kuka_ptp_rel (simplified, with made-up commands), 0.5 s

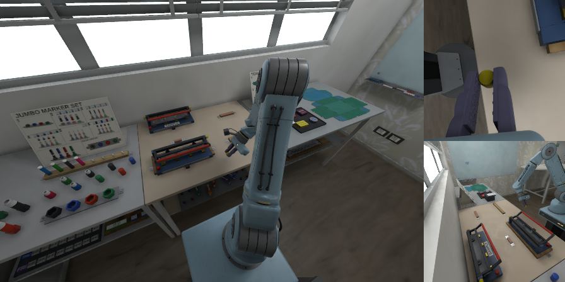R joints 33 30 -2 123 -119 -73 -135, 406 -106 114, 1 68 -74, 100 -1 0, 16. Torso joints 530. Head -23 46. Camera 14 153 669, 64 -28 -72, -40 -92 0

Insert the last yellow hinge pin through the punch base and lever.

PTP_REL {A1 -22.64, A2 -10.94, A3 -1.61, A4 0.18, A5 -18.81, A6 17.68, A7 25.92}
GRIP(8.9)
